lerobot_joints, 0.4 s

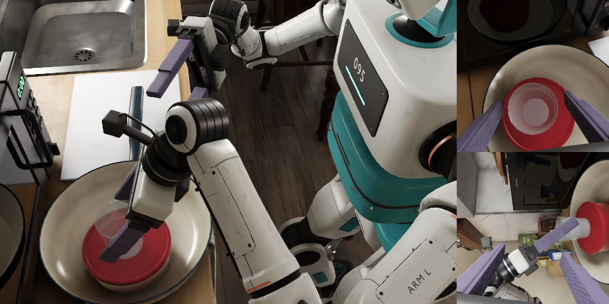R joints 38 28 -27 131 -121 54 104, 465 25 1133, 49 86 -12, -21 -1 -98, 90. L joints 79 38 -59 108 -117 97 51, 555 152 1026, 51 -9 -86, -17 -99 0, 100. Torso joints 332. Camera 442 573 1641, -9 -66 -74, -99 13 1
{"right_j1.pos": 37.7, "right_j2.pos": 28.3, "right_j3.pos": -27.1, "right_j4.pos": 130.6, "right_j5.pos": -120.8, "right_j6.pos": 54.3, "right_j7.pos": 104.1, "right_grip.pos": 70, "left_j1.pos": 79.3, "left_j2.pos": 37.8, "left_j3.pos": -59.2, "left_j4.pos": 108.0, "left_j5.pos": -117.1, "left_j6.pos": 97.1, "left_j7.pos": 50.5, "left_grip.pos": 78, "t1.pos": 331.7}

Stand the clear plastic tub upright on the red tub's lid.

{"right_j1.pos": 37.6, "right_j2.pos": 28.3, "right_j3.pos": -27.1, "right_j4.pos": 130.7, "right_j5.pos": -120.9, "right_j6.pos": 54.2, "right_j7.pos": 104.1, "right_grip.pos": 70, "left_j1.pos": 84.1, "left_j2.pos": 38.8, "left_j3.pos": -57.1, "left_j4.pos": 111.0, "left_j5.pos": -111.5, "left_j6.pos": 102.0, "left_j7.pos": 52.8, "left_grip.pos": 78, "t1.pos": 332.2}
